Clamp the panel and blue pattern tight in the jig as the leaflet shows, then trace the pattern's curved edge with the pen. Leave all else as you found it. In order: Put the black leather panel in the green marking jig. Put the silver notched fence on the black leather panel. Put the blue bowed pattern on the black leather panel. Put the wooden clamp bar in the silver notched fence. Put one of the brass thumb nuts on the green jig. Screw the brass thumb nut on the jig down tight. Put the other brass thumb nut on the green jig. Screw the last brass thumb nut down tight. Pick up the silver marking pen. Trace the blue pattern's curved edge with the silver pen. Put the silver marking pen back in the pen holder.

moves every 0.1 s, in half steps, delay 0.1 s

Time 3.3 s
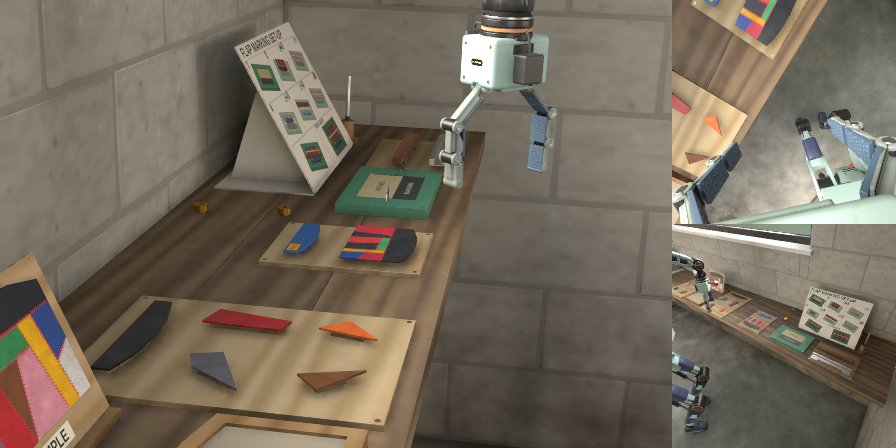C517 R555587578501600500580500560138e629481550

hold
B501499501
B502498502
B504495503
B506493505
B508490508
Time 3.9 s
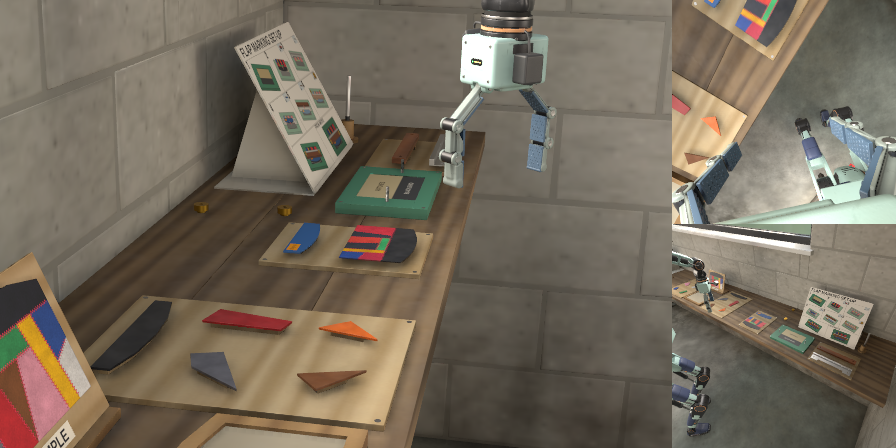C517 R555587579501600500580499560138e630481551

B510488510
B512485511
B513483513
B515481515
B517480516
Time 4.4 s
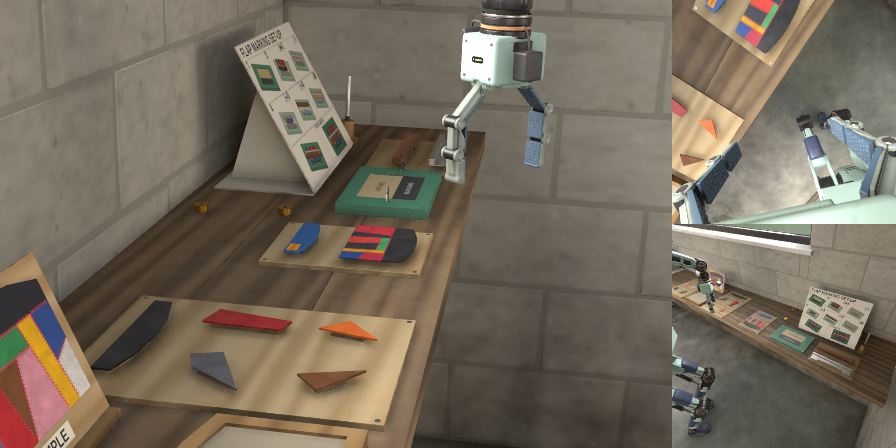C517 R555587585501600500577499564138e632481561

B519478517
B521475519
B522473521
B523472522
B525471523
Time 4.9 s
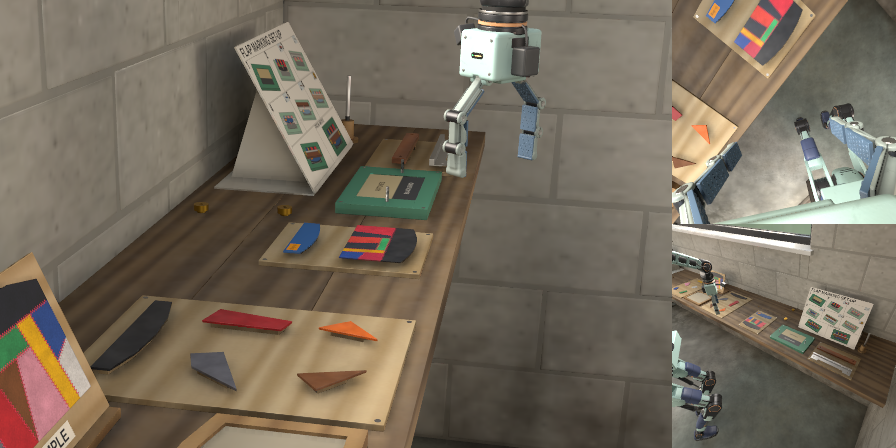C517 R556587595501600500572499570138e633481577

B526469524
B527467525
B529466527
B530465528
B530464528
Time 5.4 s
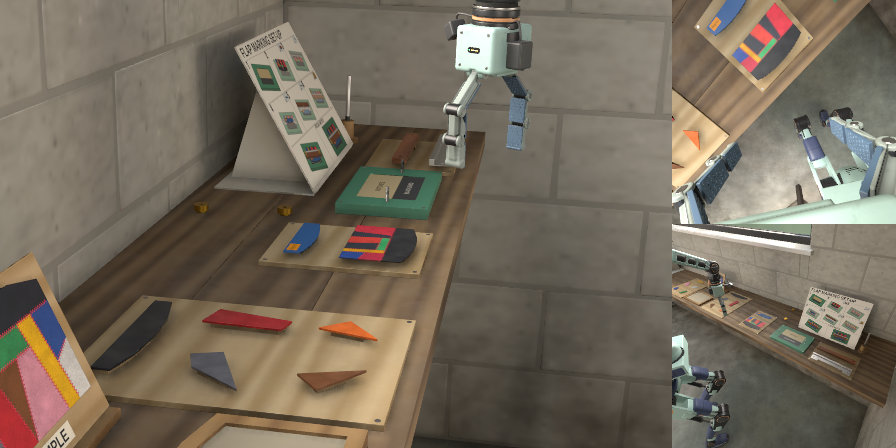C517 R555587607500600500565499576138e634481594

B532463529
B532463529
B532462530
B533461531
B533462530
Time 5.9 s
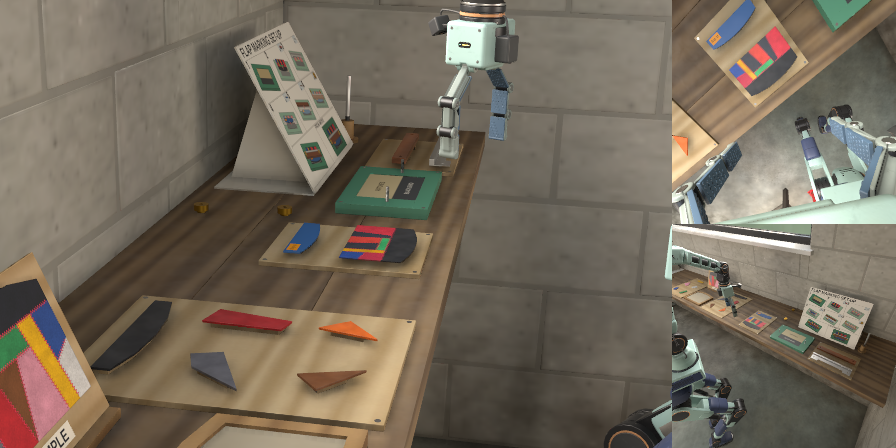C517 R553587622500600500556499583138e632481617

B533461530
B533461531
B533461531
B533461531
B531463529
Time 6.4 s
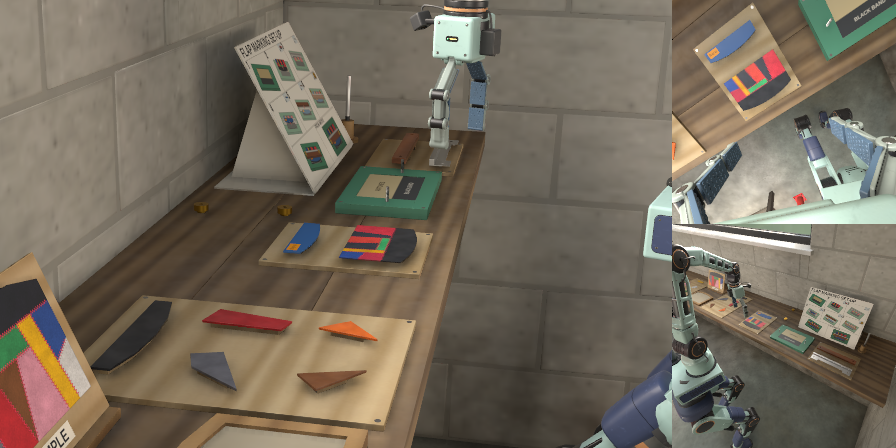C517 R548587639500600500545499589138e627481647

B531463529
B532463529
B530464528
B529465527
B528466526
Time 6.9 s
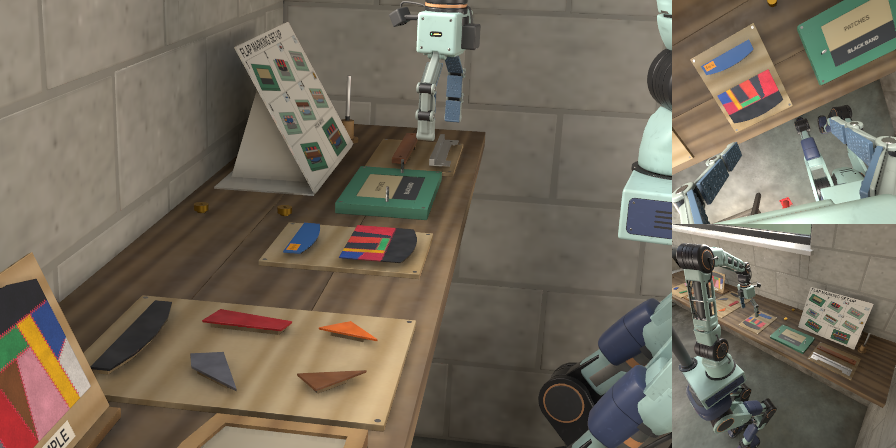C517 R542587652500600500535499594138e620481669

B528467526
B527469525
B525471523
B523472522
B522474520
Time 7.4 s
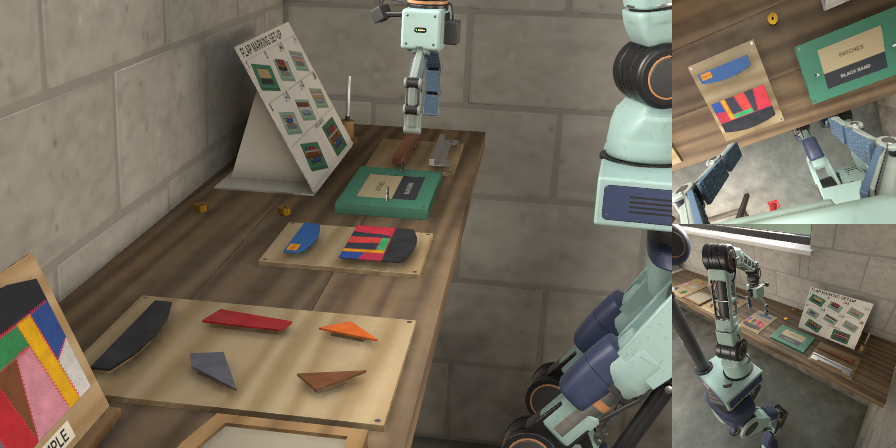C517 R536587662500600500527499596138e614481684

B520475519
B519477518
B517480516
B515482514
B514483513
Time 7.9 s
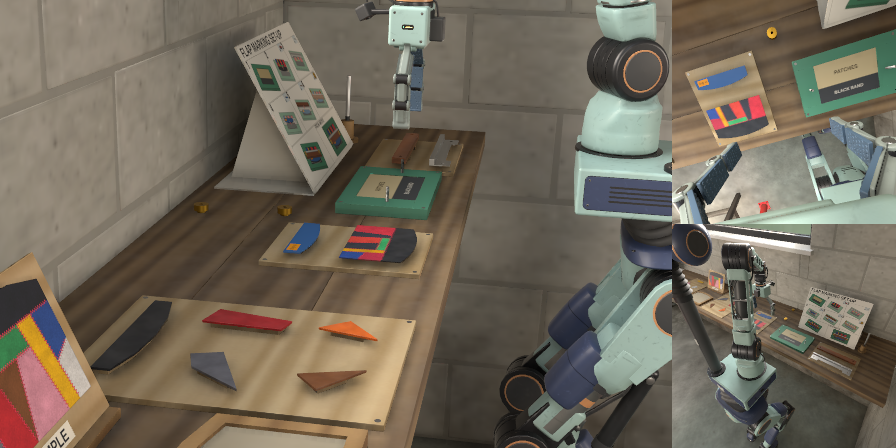C517 R531587670500600500520499598138e606481699

B512485511
B510488509
B508491508
B506493506
B503495503
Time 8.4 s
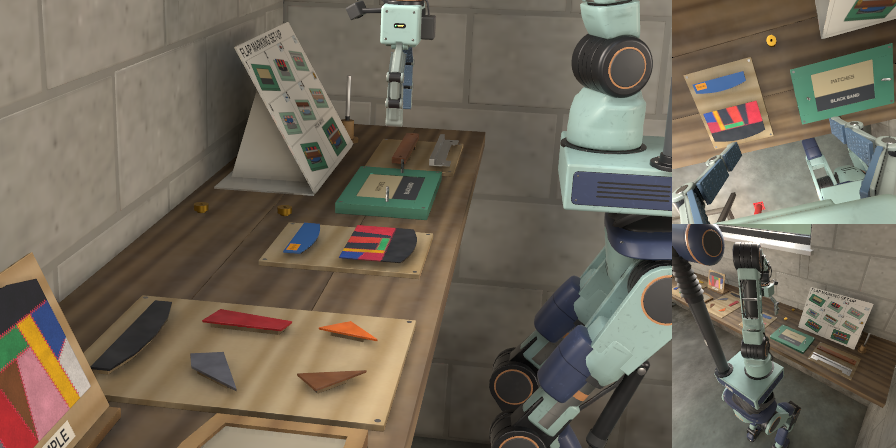C517 R528587674500600500517500599138e602481705

hold
hold
hold
hold
R500502497500496500492
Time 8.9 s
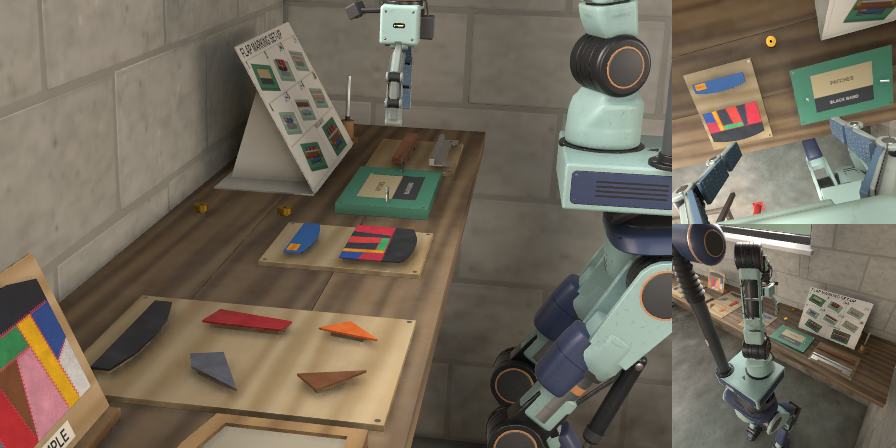C517 R528587674500600500516500599138e602481706

R496514480500476500500
R493530459500452500500
R488548438500426500500
R487560420500406500500
R485564412498398501500
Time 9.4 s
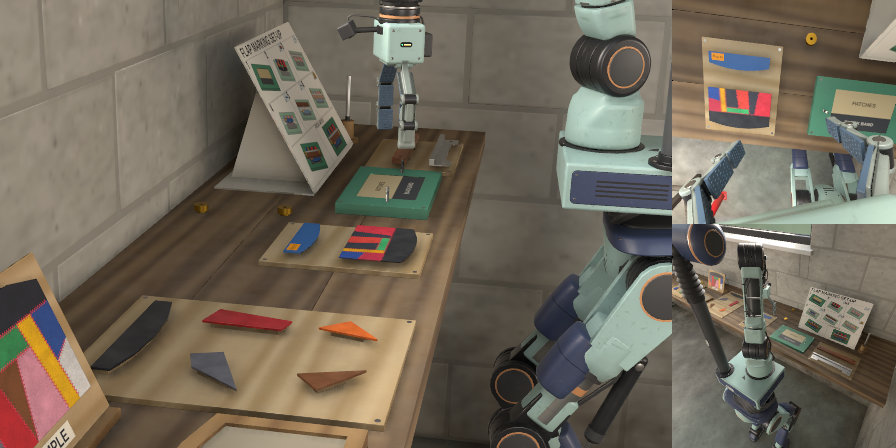C517 R526595664501600501472499596130e595483703

R486564409498396501500
R487564413498398501500
R487560420498406501500
R491546438498424501500
R495530458498450501500
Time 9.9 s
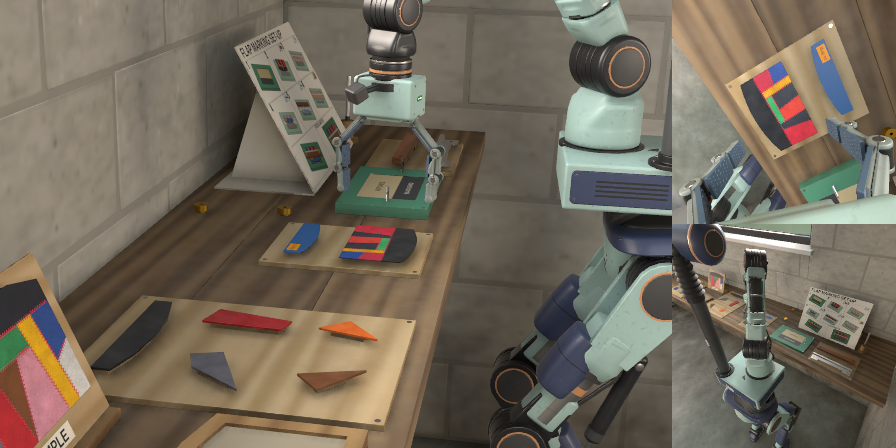C517 R522612641500600501406500535130e576493693

R496514480498476501500
R498504494497492500500
hold
hold
R500518500500502500488
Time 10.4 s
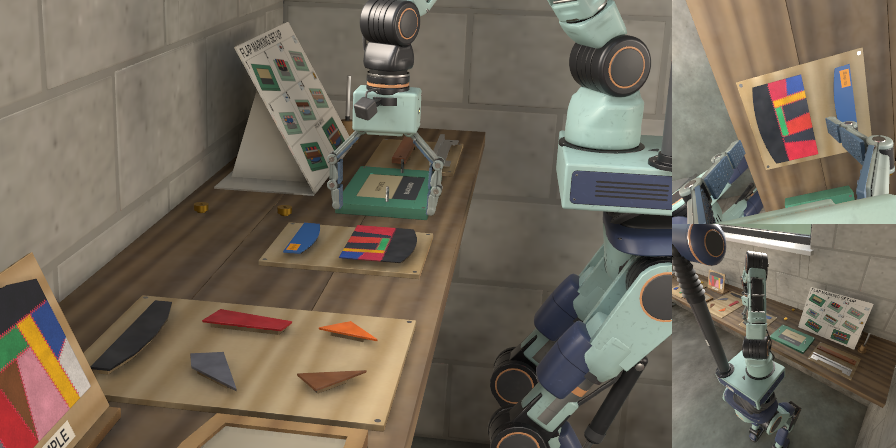C517 R522614637500600500402500518130e571497691

R498536501
R497542500
R499536498500500503500
R500532500
R500528500
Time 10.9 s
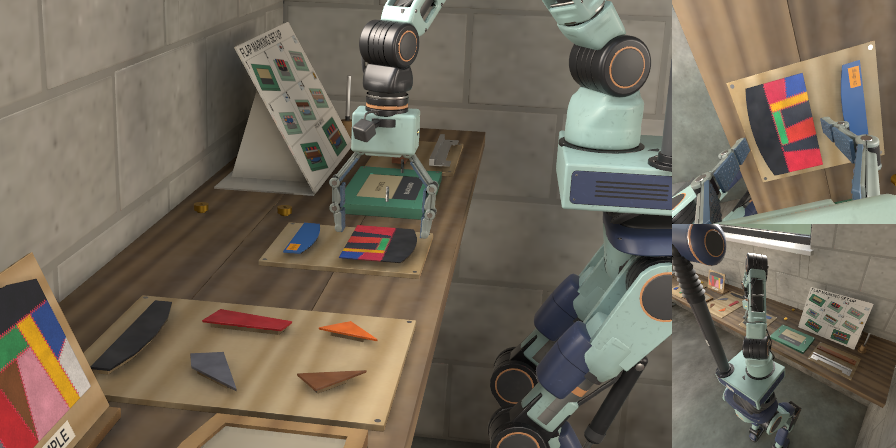C517 R521623637500600500402500519118e568500689

R500516500
R500504500
hold
R500500500500500500484
hold
hold
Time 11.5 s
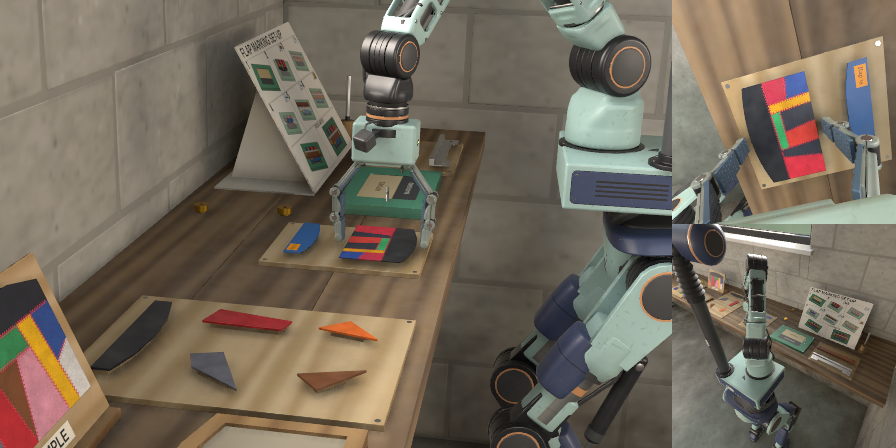C517 R521626637499600500402499519116e567501688

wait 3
R500500500500500500497
hold
hold
R500476500
R499450506
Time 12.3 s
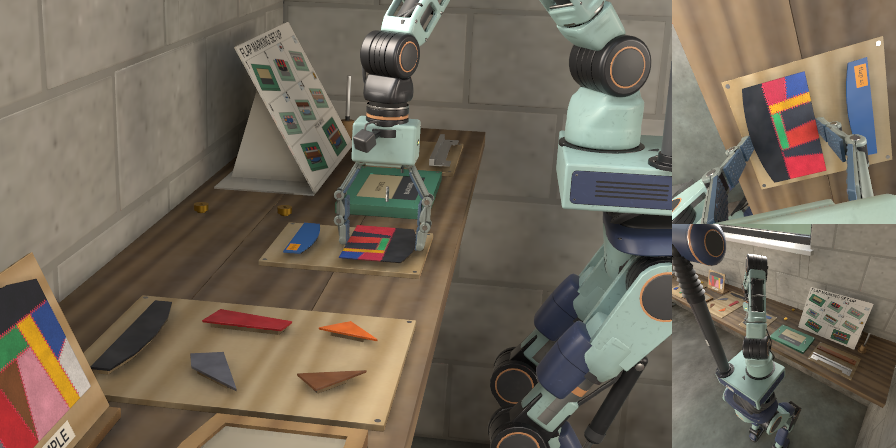C517 R521626637500600500402500519104e567501688

R501438527
R506442555
R510466582
R510488602
R511500609
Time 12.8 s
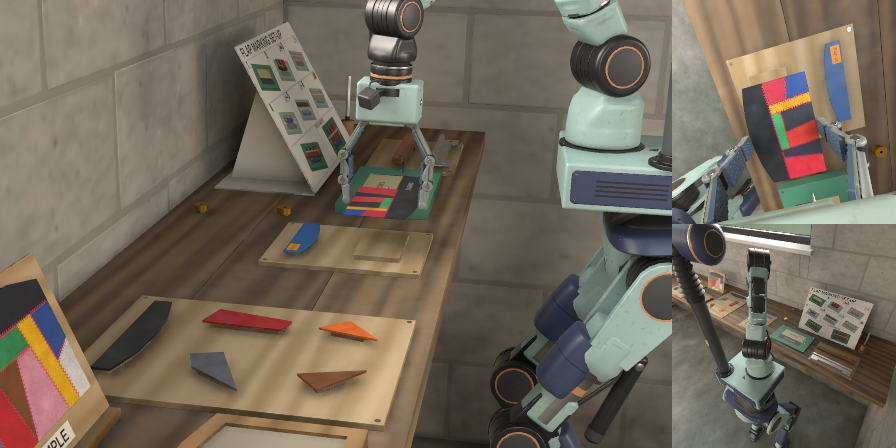C517 R523613654499600500402499519104e578491700

R510500608
R509500611
R509500611
R511500609
R511500609
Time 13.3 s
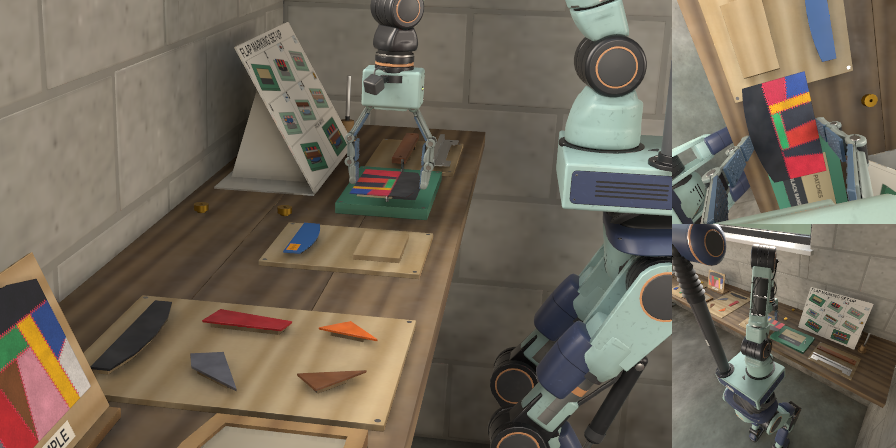C517 R526613684499600499402500519104e587485712

R510500608
R510500608
R510500608503502500500
R509500598
R507498576
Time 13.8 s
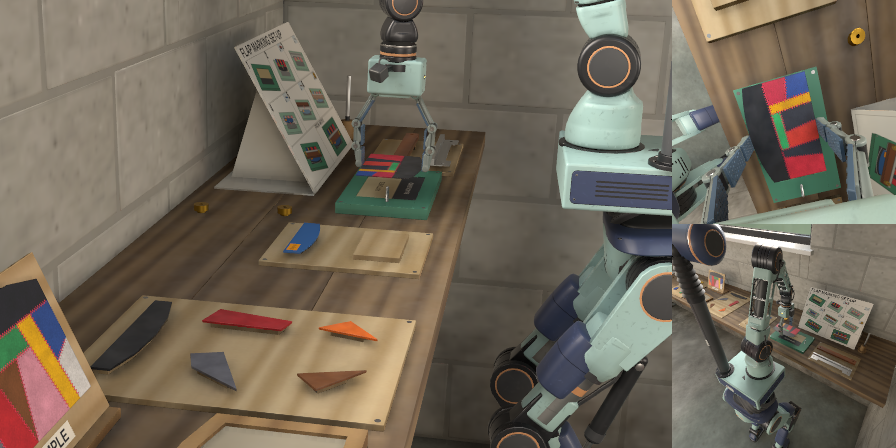C517 R529613713499600499402499519104e594483719

R506500552502500499500
R503500526
hold
hold
hold
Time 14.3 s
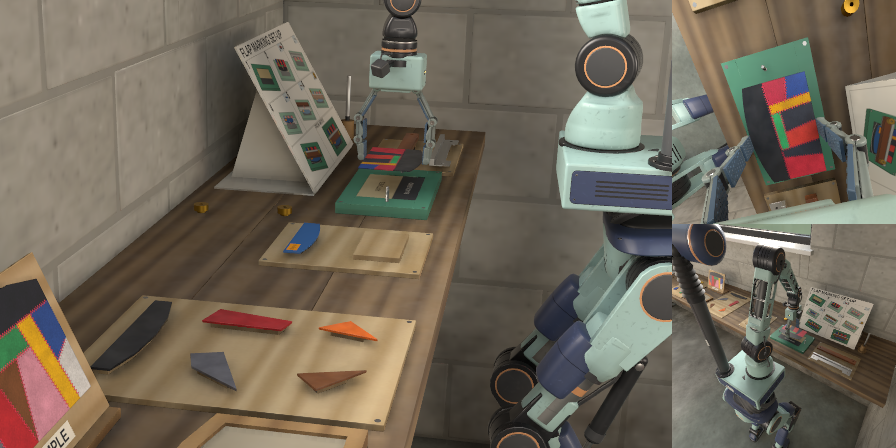C517 R530613720500600500402500519104e594483721

R499520498
R497540497
R497542497
R499534496
R500528497
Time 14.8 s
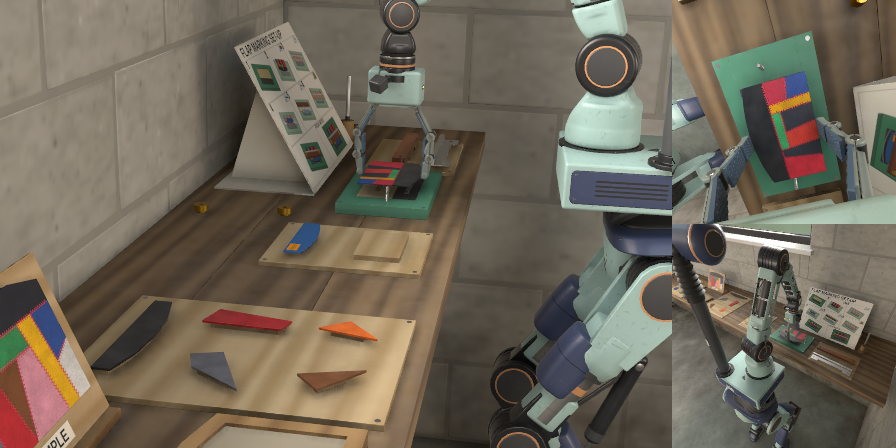C517 R530621719500600500402500519104e588485722

R500526500
R500514500
hold
R500502500
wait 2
R497500500500498500500
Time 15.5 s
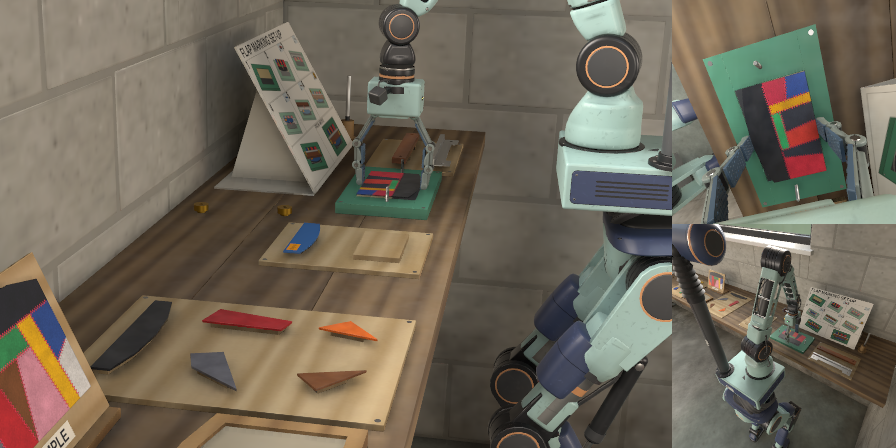C517 R530625719500600500402500519104e585487723

hold
hold
R500502500
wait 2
R503502500501502502500
hold
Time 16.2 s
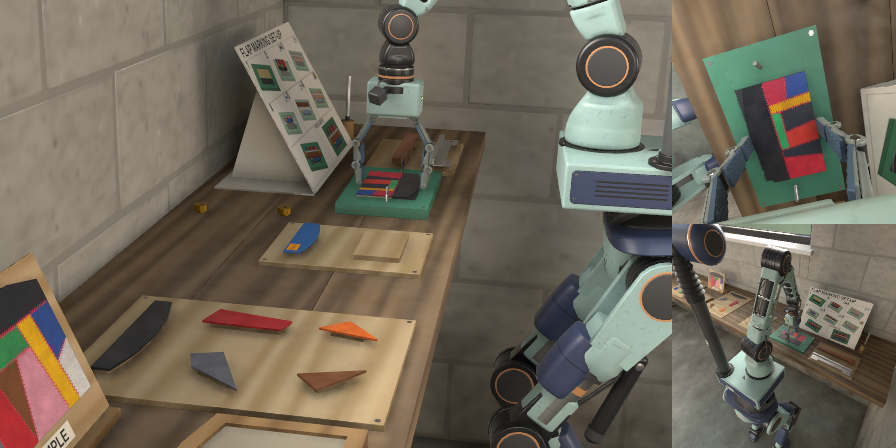C517 R530625719500600500402500519104e585487723

hold
R500504500
hold
R500504500498500501500
hold
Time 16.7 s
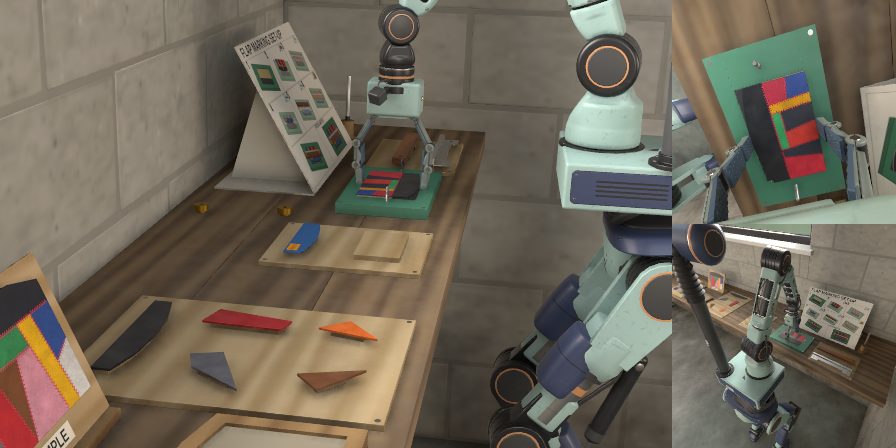C517 R530625719500600500402500519104e585487723

hold
R500502500501500502508
hold
hold
hold
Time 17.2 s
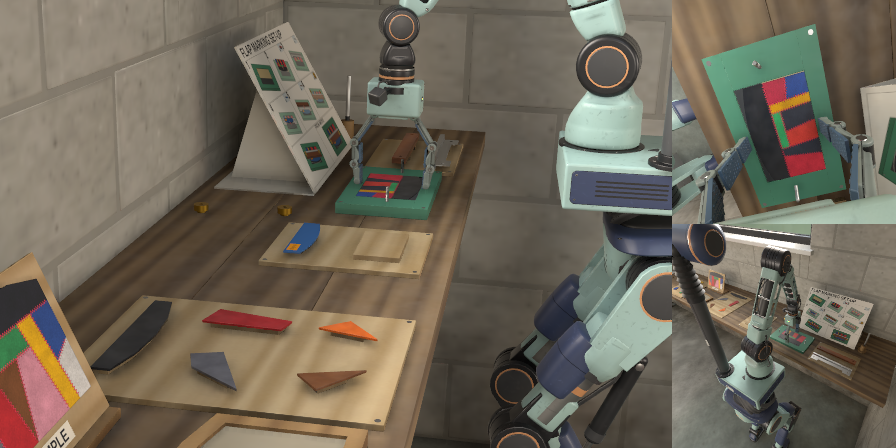C517 R530625719500600500402500519112e585487723

R500500500
hold
hold
R500478500
R503454503500500500460
R509444524500500500460
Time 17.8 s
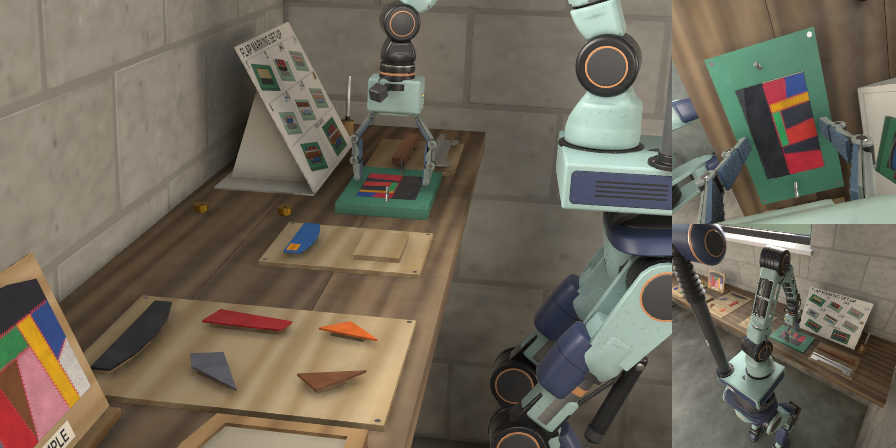C517 R530620720499600500402499519112e589485722

R516450549499500498460
R526468574499500498460
R534488593500500500460
R536500599500500500471
R535502598
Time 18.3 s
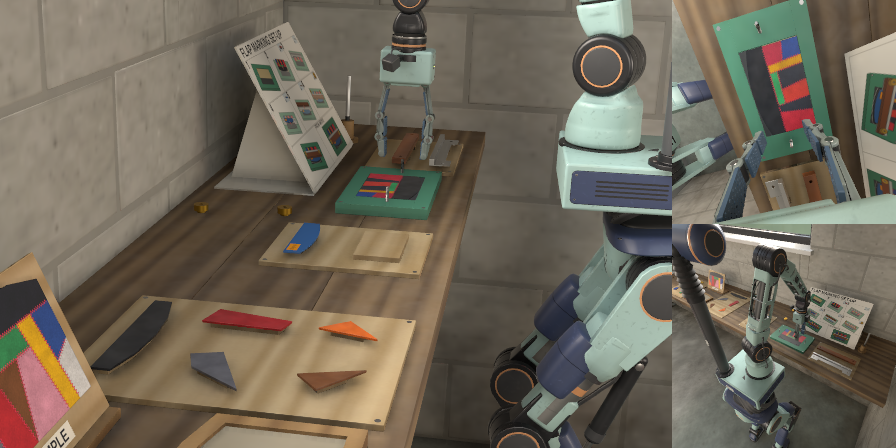C517 R537613740500600499402500519051e599482725

R535500598
R535500598
R536502599
R536502599
R537500596503498500500
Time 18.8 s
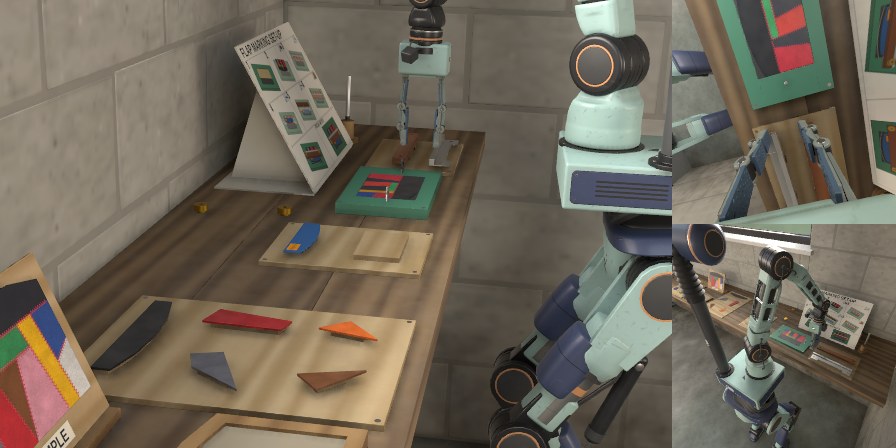C517 R547613767500600499402500519050e601483732

R537500596
R534500593
R531500586
R524500565
R517500543
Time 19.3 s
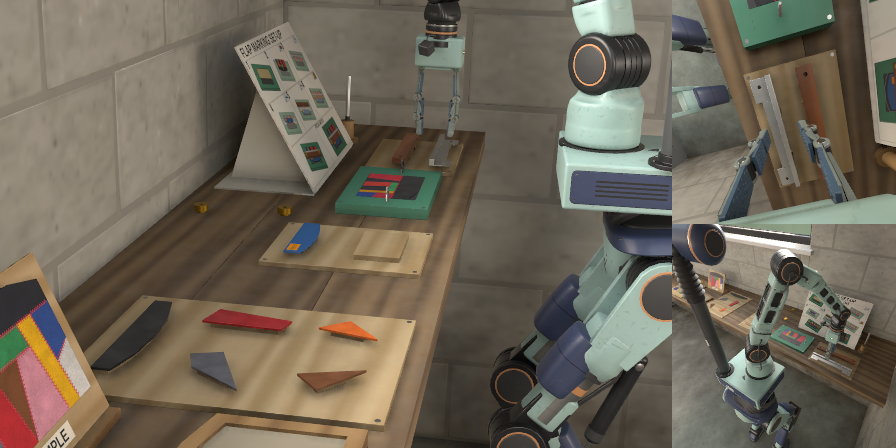C517 R556613790499600499402499518050e601485741

R508500522
hold
hold
hold
R500512497502502499476
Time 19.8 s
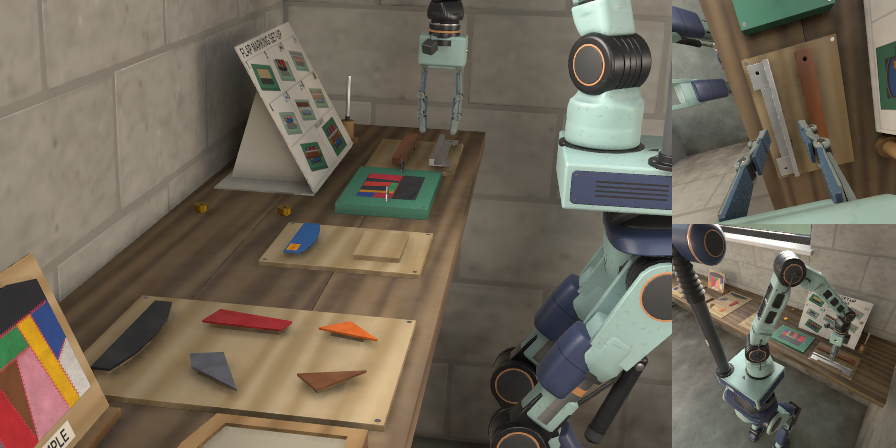C517 R557613793499600500402500518050e601486743

R501526494
R499532496500500500500
R502532499
R500528500
R500524500
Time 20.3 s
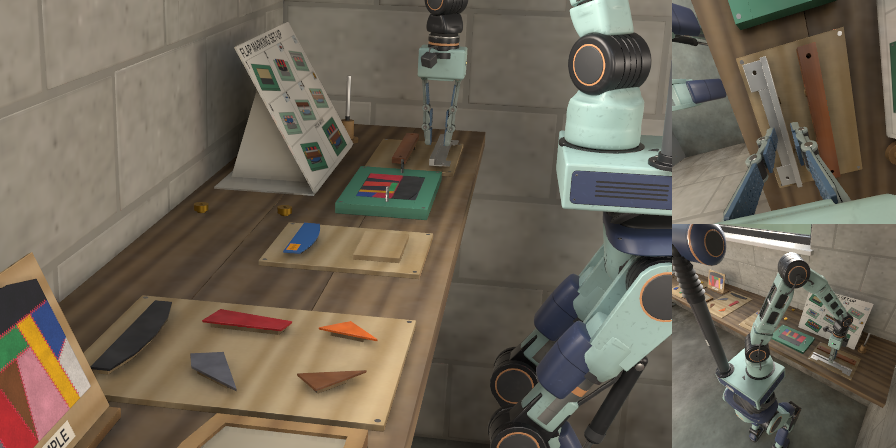C517 R557620792500600500402500519026e598487745

R500514500
hold
hold
R500498500500500500474
hold
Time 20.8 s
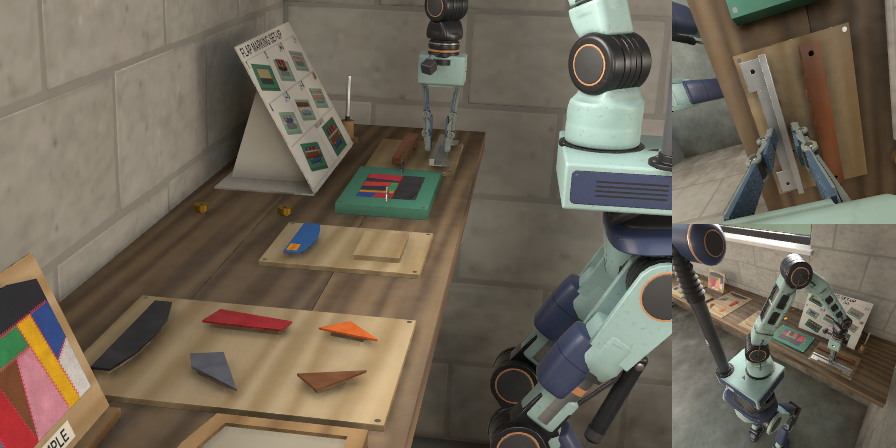C517 R557622792500600500402500519025e597488747

hold
hold
hold
hold
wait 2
R499478498
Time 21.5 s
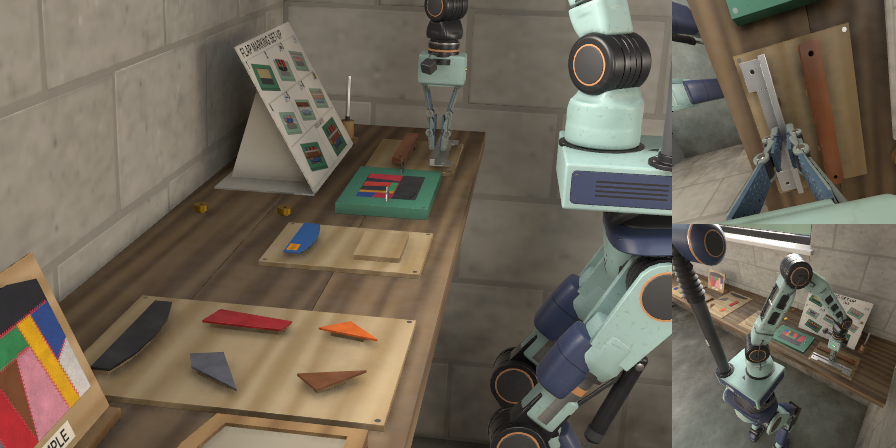C517 R557622792500600500402500519009e597488747

R498458494
R485454469
R473464437
R465480418
R462494408
